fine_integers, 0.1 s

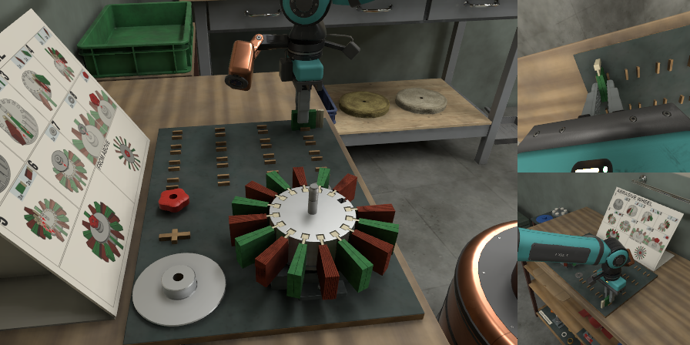R 684 -129 44, 0 0 -100, -12 99 0, 14. Camera 755 647 441, 2 -82 -57, -100 -1 -1
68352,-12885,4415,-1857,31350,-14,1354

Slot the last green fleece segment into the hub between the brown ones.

68373,-12902,4641,-1856,31344,-17,36
